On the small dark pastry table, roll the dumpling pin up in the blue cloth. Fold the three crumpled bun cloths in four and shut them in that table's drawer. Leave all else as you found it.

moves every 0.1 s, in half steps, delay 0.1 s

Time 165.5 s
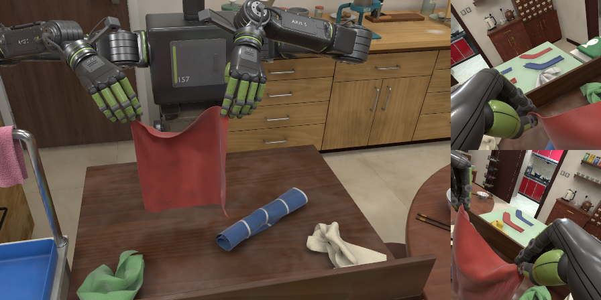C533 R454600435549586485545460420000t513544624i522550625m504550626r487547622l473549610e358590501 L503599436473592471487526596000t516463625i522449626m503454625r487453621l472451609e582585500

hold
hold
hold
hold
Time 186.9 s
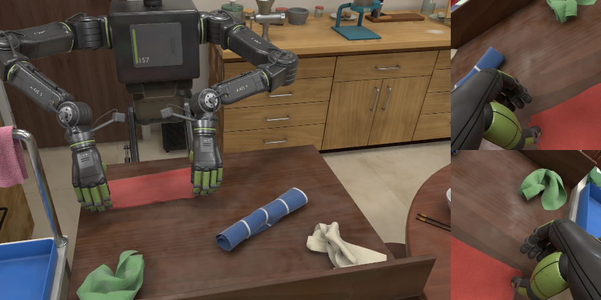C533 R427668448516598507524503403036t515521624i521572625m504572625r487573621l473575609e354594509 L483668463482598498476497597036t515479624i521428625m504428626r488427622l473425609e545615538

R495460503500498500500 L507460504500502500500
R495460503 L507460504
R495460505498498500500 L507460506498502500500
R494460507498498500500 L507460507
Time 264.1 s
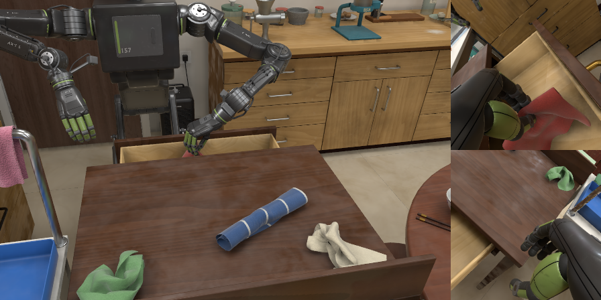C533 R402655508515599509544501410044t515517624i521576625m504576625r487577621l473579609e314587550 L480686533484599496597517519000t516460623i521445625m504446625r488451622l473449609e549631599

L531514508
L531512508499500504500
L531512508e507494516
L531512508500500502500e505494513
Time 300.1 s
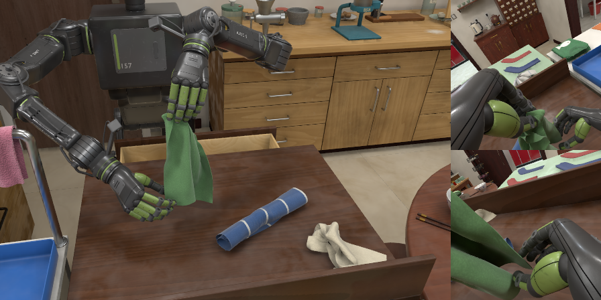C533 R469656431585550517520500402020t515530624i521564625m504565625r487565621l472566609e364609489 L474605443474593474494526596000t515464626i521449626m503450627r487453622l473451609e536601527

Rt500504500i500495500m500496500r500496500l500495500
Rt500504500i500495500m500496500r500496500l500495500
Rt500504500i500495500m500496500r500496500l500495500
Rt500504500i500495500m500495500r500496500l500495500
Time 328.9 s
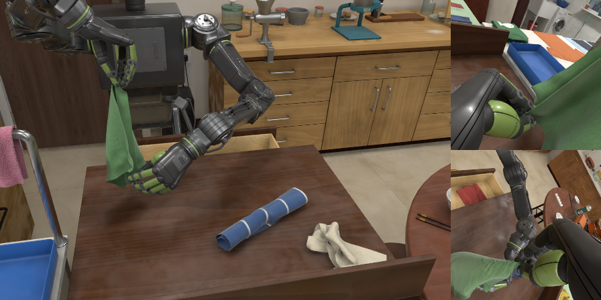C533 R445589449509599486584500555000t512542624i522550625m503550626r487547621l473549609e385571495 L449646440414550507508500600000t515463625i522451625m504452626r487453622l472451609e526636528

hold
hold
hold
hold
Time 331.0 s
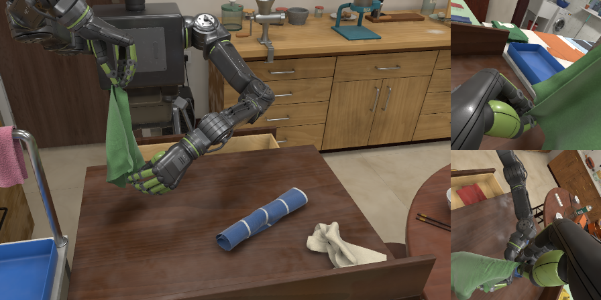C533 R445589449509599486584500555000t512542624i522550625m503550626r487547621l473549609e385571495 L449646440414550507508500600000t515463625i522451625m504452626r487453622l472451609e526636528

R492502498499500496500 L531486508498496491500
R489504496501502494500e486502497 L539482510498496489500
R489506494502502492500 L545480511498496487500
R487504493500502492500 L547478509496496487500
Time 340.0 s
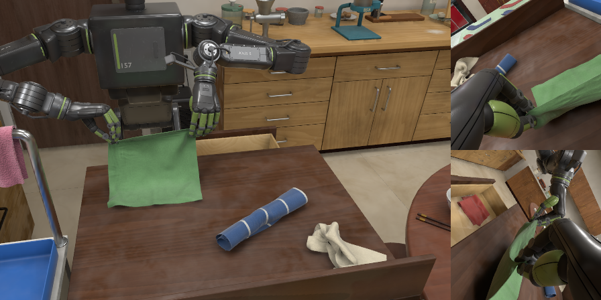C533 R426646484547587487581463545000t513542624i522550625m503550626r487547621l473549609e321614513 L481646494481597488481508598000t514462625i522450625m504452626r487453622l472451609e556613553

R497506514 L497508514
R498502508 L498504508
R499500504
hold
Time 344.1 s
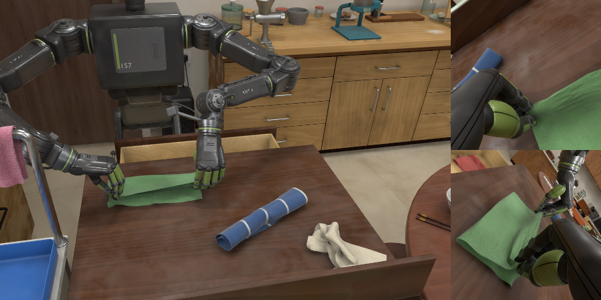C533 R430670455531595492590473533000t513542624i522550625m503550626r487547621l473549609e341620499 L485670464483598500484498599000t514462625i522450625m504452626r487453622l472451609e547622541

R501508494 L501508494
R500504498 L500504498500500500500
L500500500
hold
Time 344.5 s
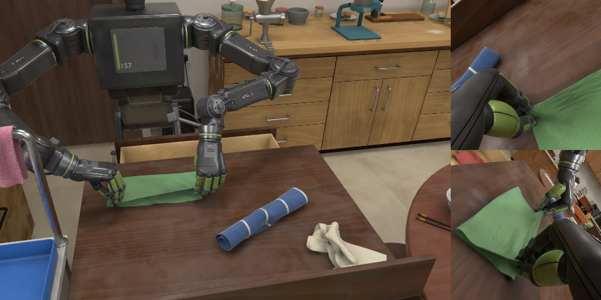C533 R431673453530595492591474532000t513542624i522550625m503550626r487547621l473549609e343621498 L486673462483598500484497599000t514462625i522450625m504452626r487453622l472451609e546623540

hold
R498500502 L500500500
R496500499 L500502500
hold
hold
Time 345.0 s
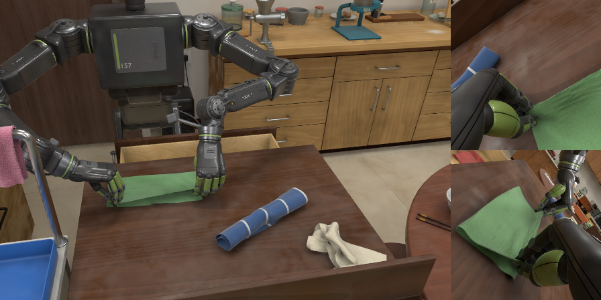C533 R430673453530595492591474532000t513542624i522550625m503550626r487547621l473549609e343622498 L485673462483598500484497599000t514462625i522450625m504452626r487453622l472451609e546623540

L500498502
hold
R500498502i498492497m501497498 Lm500504498
Rt503504498i499499499m501503499r500506501l498506501 Lt501493497i499501499m500497499r500494501l499494501
Rt502490500i499515502m500515501r499513501l498514501 Lt501506499i499487502m500490499r500487501l497485501
Rt502481500i500520500m500519500r500523501l499521501 Lt501516499i500479500m500480500r499478500l499479501
Rt502480500i499518500m500514499r500518500l501519499 Lt500518500i499481500m500483500r501484499l501481499
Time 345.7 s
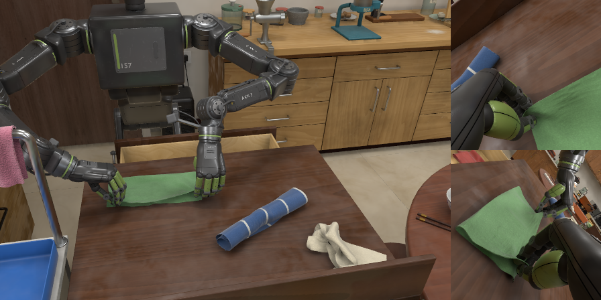C533 R430673453530595492591474532006t514538624i522558626m504559626r487556622l471558610e343622498 L485673462483598500484497599004t515464624i521444626m504446625r487444623l470441610e546623540

Rt501487500i499511499m500510499r501509499 Lt500512500i500488499m500486500r501492499l503492499
Rt500495500r501505499l501506499 Lm500493500r501494500l502495499
Lt500501500
Rr500503500
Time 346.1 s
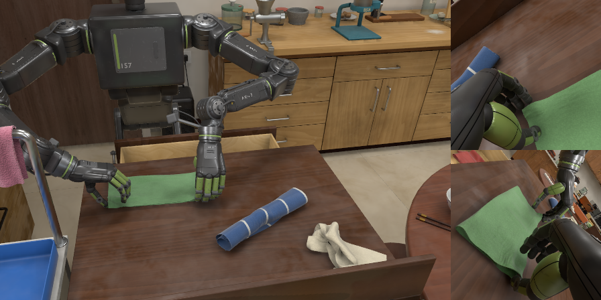C533 R430673453530595492591474532036t515521624i521572626m504572625r488571622l472574609e343622498 L485673462483598500484497599036t515479624i521428626m504429625r488429622l473427609e546623540

hold
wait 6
R496492501502502500500 L502490502
R490484500 L504482501498502500500
R484474497502504502500 L504470501496504499500
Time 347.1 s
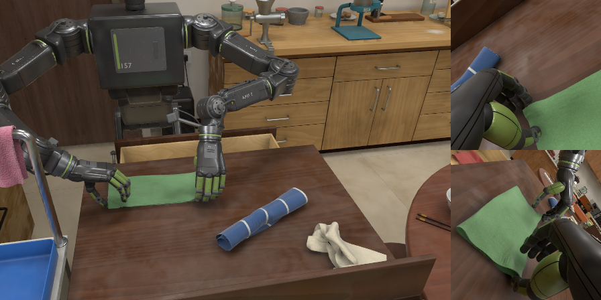C533 R429672453530595493591474531036t515521624i521573626m504572625r488573622l472575609e343621498 L486672462483598500484497599036t515479624i521428626m504428625r488427622l473426609e546623540

R482468496504508503500 L504466501496506499500
R480466498507512504500 L502464502496510499500
R478466498507518504500 L500466502498516498500
R480468498509524504500 L498468502499522496500
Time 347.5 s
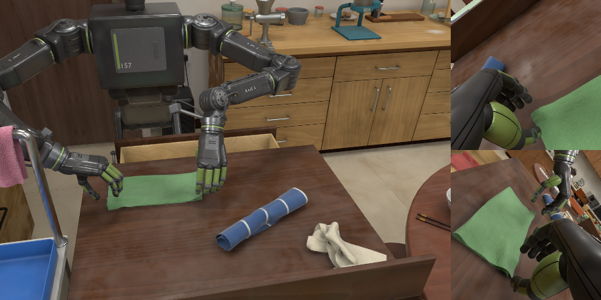C533 R425666452528596494594474524036t515521624i521573626m504572625r488573622l472575609e340618499 L486666462483599498491500600036t515479624i521428626m504428625r488427622l473426609e547621541

R480468500509526504500 L498470502497526495500
R481468504511528504500e473470513 L495470503497528495500
R480468506509528506500e473466513 L491470504499528494500e504476499
R480470508509528506500e477468512 L489472506499528494500
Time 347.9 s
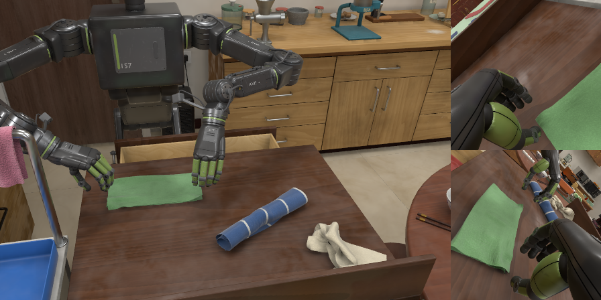C533 R421660452524597496597476503036t515521624i521573626m504572625r488573622l472575609e334613502 L486660462487599500510501599036t515479624i521428626m504428625r488427622l473426609e549617541

R480472508509528504500 L487472506497526493500
R482472511511528504500 L484476507497526493500
R481474513511528504500 L482476509499528496500
R481476515509528504500 L480478508499528496500
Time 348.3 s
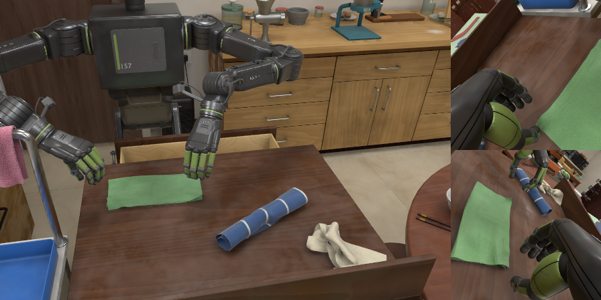C533 R417654454520598500596481481036t515521624i521573626m504572625r488573622l472575609e328607505 L483654463492600501530502595036t515479624i521428626m504428625r488427622l473426609e548613540

R482478517509528504500 L480482510499526494500
R484478517511528506500 L477486512497526493500
R484480519511526506500 L473486511497526495500
R486482520509524504500 L473488511499524496500
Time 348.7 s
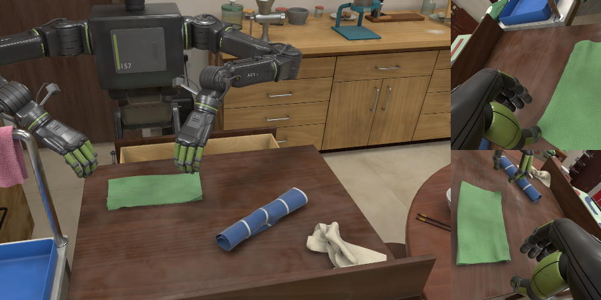C533 R413650457517599503591486460036t515521624i521573626m504572625r488573622l472575609e324602509 L478651465497600501549501587036t515479624i521428626m504428625r488427622l473426609e547612538

R488488520507524504500e487478516 L475492511499522496500
R493490515505518503500 L480496510499518496500
R496492511505512503500 L484498507498512498500
L493498505500506500500
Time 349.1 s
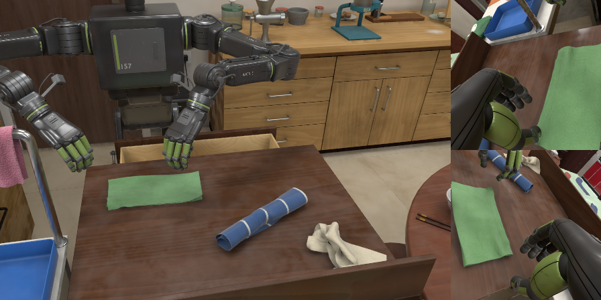C533 R410648461515599506584490446036t515521624i521573626m504572625r488573622l472575609e321597512 L473650467500600500561500579036t515479624i521428626m504428625r488427622l473426609e545611536

R499498504500502500500
hold
hold
hold
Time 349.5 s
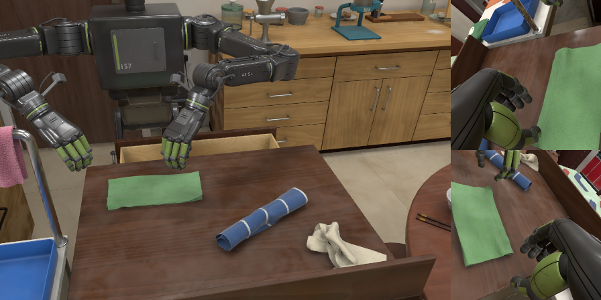C533 R410648461515599507583491445036t515521624i521573626m504572625r488573622l472575609e320597513 L473650467500600500562500578036t515479624i521428626m504428625r488427622l473426609e545611535

hold
hold
L502498500
hold
L502498502
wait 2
Re503492496 L493500503500504500500t500511500i500489500m500488500r500489500l500488500
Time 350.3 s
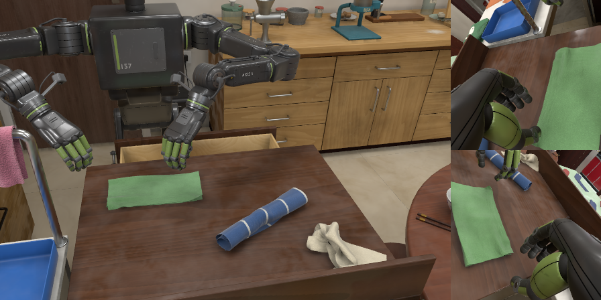C533 R410648461515599507583491445036t515521624i521573626m504572625r488573622l472575609e320597513 L473650467500600500562500578036t515479624i521428626m504428625r488427622l473426609e545611536

L487500502498510500500t500523500i500477500m500477500r500481500l500481498
L479502502498514500500t500522500i500479500m500478500r500483500l500482497
L475508503498518500500r500486499
L471504504498522500500l500496498
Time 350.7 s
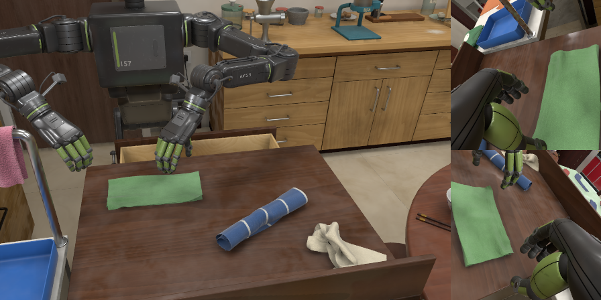C533 R410648461515599507583491445036t515521624i521573626m504572625r488573622l472575609e320596513 L470651467500600500568500573080t515500625i521406626m504406626r488409622l473406607e544611534

L469508504498526500500t500501500l500498499
L469510504498526500500
L473512503498526500500l500499500
L475514503498526500500
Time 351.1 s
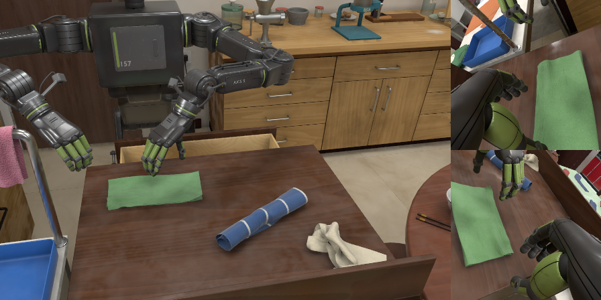C533 R410648461515599507583491445036t515521624i521573626m504572625r488573622l472575609e320596513 L463653468500600498581501559084t515503624i521404626m504403626r488403621l472403606e540613531

L477516504496524499500
L479518504496524499500
L483518505498526500500
L485520505498526500500
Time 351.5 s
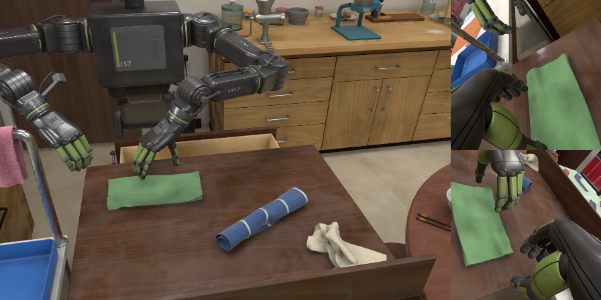C533 R410648461515599507583491445036t515521624i521573626m504572625r488573622l472575609e320596513 L458657468501600496590501543084t515503624i521404626m504403626r488403621l472403606e536616528

L487520504498524500500
L487522504498524500500
L489522504498524502500
L493524505498518500500
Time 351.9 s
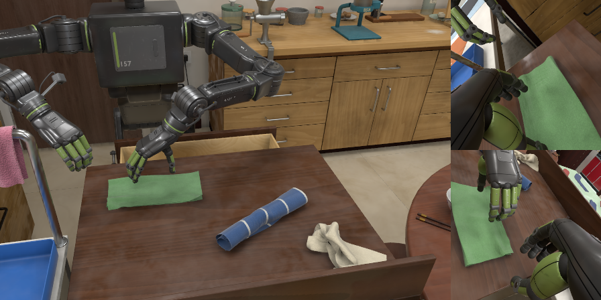C533 R410648461515599507583491445036t515521624i521573626m504572625r488573622l472575609e320596513 L455662468500600495597501525084t515503624i521404626m504403626r488403621l472403606e533619526

L497524505498510500500
L497526504
L499526504500502500500
L499522504
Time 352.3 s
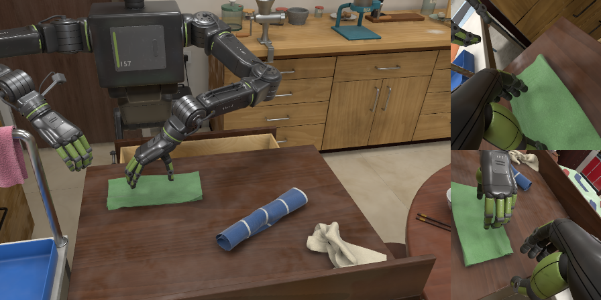C533 R410648461515599507583491445036t515521624i521573626m504572625r488573622l472575609e320596513 L454668469499600494598502518084t515503624i521404626m504403626r488403621l472403606e531622526

L500514502
L500506502
L502500502
hold
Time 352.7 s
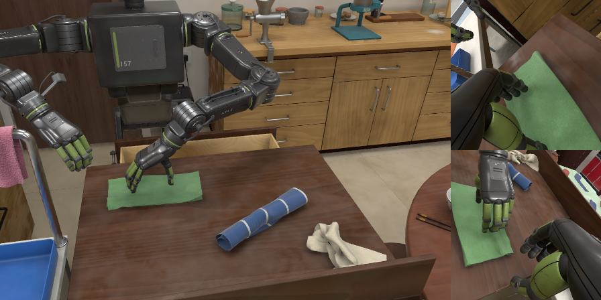C533 R410648461515599507583491445036t515521624i521573626m504572625r488573622l472575609e320596513 L453671469500600495598501518084t515503624i521404626m504403626r488403621l472403606e530624526

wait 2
L502500502
L502504502e500496498
L500508502
L502508500
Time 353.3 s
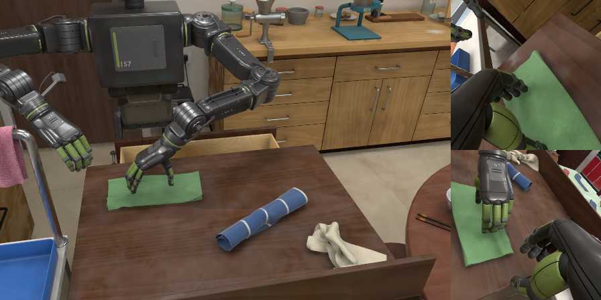C533 R410648461515599507583491445036t515521624i521573626m504572625r488573622l472575609e320596513 L453672469499600495598502518084t515503624i521404626m504403626r488403621l472403606e530624526

L502510502
L502508502
L500508502
L500508502
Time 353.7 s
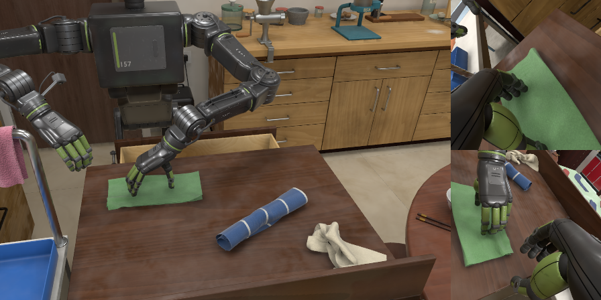C533 R410648461515599507583491445036t515521624i521573626m504572625r488573622l472575609e320596513 L454674469499600495598501518084t515503624i521404626m504403626r488403621l472403606e530625526

L500506502
L502502502
L502498502
Li499499499
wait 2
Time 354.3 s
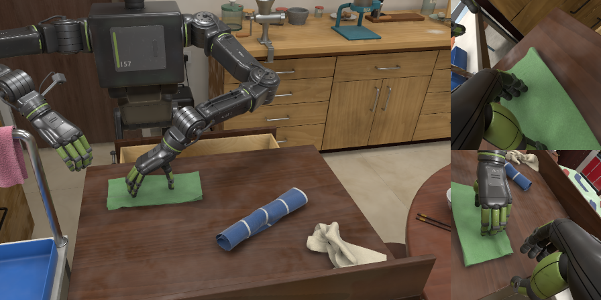C533 R410648461515599507583491445036t515521624i521573626m504572625r488573622l472575609e320596513 L453675469500600495598501518084t515503624i521404626m504403626r488403621l472403606e530625526

hold
hold
L502500502
Lt501499500
L502502502
hold
L502504502
Lm501500499
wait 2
Lt500494500i501507500m500506500r500506500l500504502
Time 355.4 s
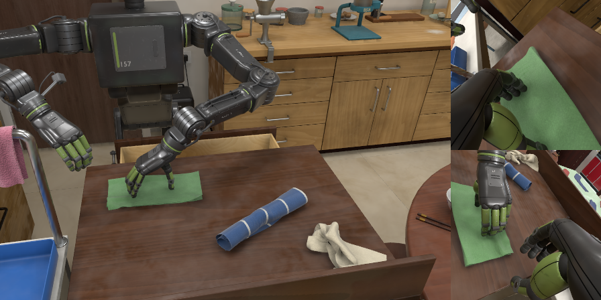C533 R410648461515599507583491445036t515521624i521573626m504572625r488573622l472575609e320596513 L453675469500600494598501518085t515503624i520403625m504403625r488403621l472403606e530626526

hold
Lt500493500i500507500m500506500r500506500l500504502
Lt500493501i500508501m500505501r500505500l500504501
Lt500493501i500508501m500505501r500505500l500504501
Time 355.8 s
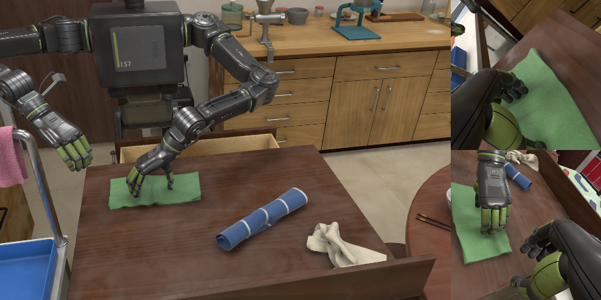C533 R410648461515599507583491445036t515521624i521573626m504572625r488573622l472575609e320596513 L453675469500600494598501518075t514499624i521410625m504409625r488410621l472408608e530626526

L502504502t501493500m500505500r500505500l500505501
Lt501495500i500505500m500505500r500505500l499502500
Lt501495500i500504500m500505500r500505500l499499499
Lt501494500i500505500m500505500r500505500l499497498
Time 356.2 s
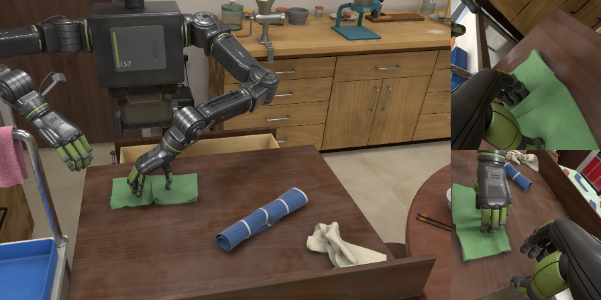C533 R410648461515599507583491445036t515521624i521573626m504572625r488573622l472575609e320596513 L453675468499600494598502518064t514494624i521415625m504416625r488416621l473417611e530626526

Li500505500m500505500r500505500l499497498
Lt500494500i500505500m500505500r500505500l499497498
Lt500494500i500505500m500505500r500505500l499492498
L502504502t500494500i500505500m500505500r500505500
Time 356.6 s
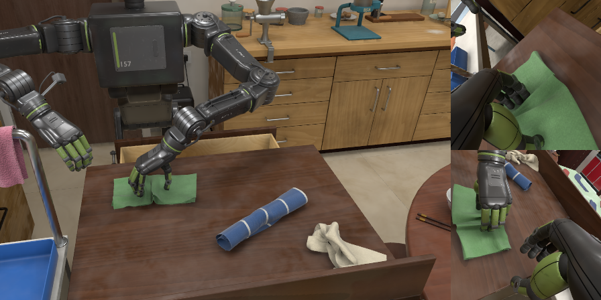C533 R410648461515599507583491445036t515521624i521573626m504572625r488573622l472575609e320596513 L453675468499600494598502518055t514491624i521418625m504422625r488422621l473418611e530626526

Lt501494500i500505500m500505500r500505500
Lt501495500i500505500m500505500r500505500
Lt501495500i500505500m500505500r500505500
L504504503500500500500t500495500i500505500m500505500r500505500
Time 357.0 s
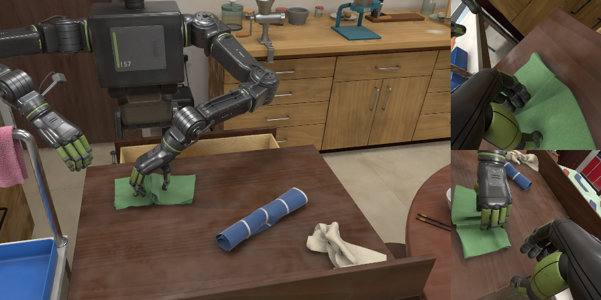C533 R410648461515599507583491445036t515521624i521573626m504572625r488573622l472575609e320596513 L453675468499600494598502518045t515485624i521422625m504428625r488429621l472410609e530626526

Li500505500m499505500r500505500
Lt500496500i500505500m499505500r500505500
Lt500496500i500505500m500505500r500505500
L502506502t501496500i500506500m500506500r500505500
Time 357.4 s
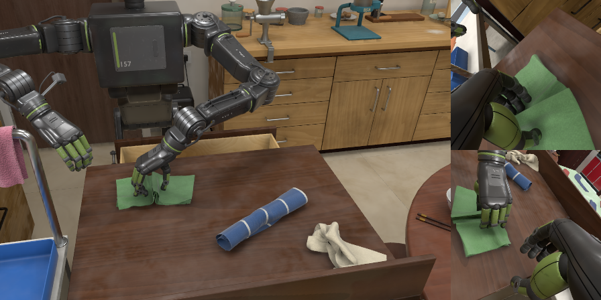C533 R410648461515599507583491445036t515521624i521573626m504572625r488573622l472575609e320596513 L453675468499600494598502518036t514482624i521427626m504434626r488435621l472410609e530626526

Lt501501500i500506500m500506500r500505500
Li500506500m500506500r500505500
Li500506499m500506499r500505500
Li500507499m500506499r500505500
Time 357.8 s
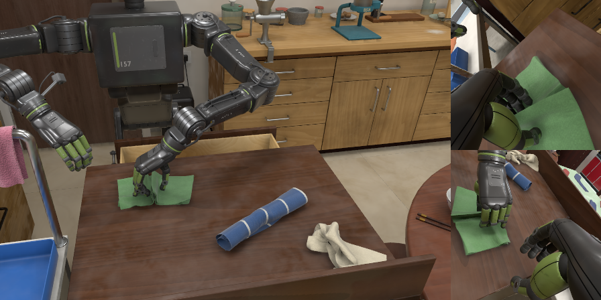C533 R410648461515599507583491445036t515521624i521573626m504572625r488573622l472575609e320596513 L453675468499600494598502518030t515481624i521432626m504441626r488441622l472410609e530626526

Li500506500m500505500r500505500
Lm500504500r500505500
Li500505500m500505500r500505500
Li500506500m500505500r500505500
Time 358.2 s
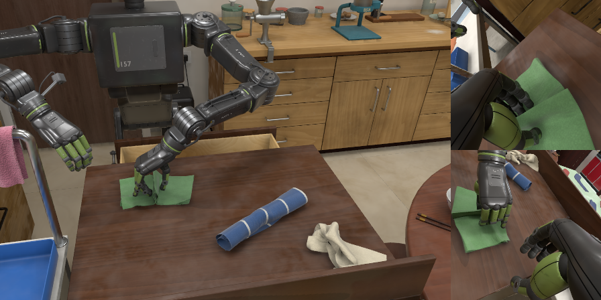C533 R410648461515599507583491445036t515521624i521573626m504572625r488573622l472575609e320596513 L453675468499600494598502518024t515482624i521437626m504447625r488448622l472410609e530626526

L505506503i500506500m500505500r500505500
Li500506500
Li500507499
Li500507499
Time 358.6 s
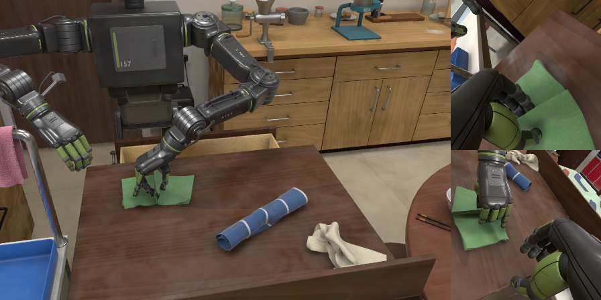C533 R410648461515599507583491445036t515521624i521573626m504572625r488573622l472575609e320596513 L453675468498600494598503518019t515482624i521444626m504453625r488453622l472410609e530626526

Li500507499
L503504505
Lt500497500
L504504503t500492499m500502499
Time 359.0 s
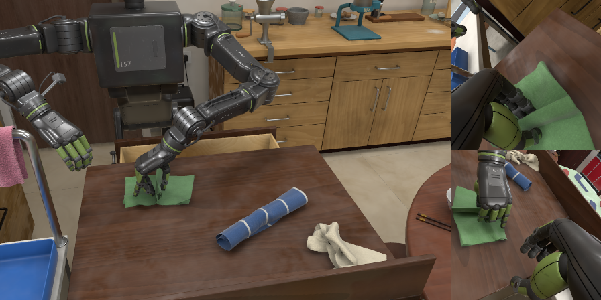C533 R410648461515599507583491445036t515521624i521573626m504572625r488573622l472575609e320596513 L453675468499600494598502518015t515482624i521451625m504453625r488453622l472410609e530626526

L504504503t501487499i500503499m500503499
Lt501487498i500505498
Li500505498
L502504502t501492498
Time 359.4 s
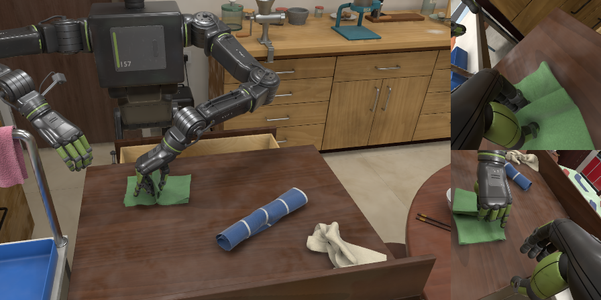C533 R410648461515599507583491445036t515521624i521573626m504572625r488573622l472575609e320596513 L453675468499600494598502518003t515472623i521454624m504455625r488453622l472410609e530626526

L502504502t501493499
Lm501501499
Li499503499
Lt501492499
hold
Li500504498
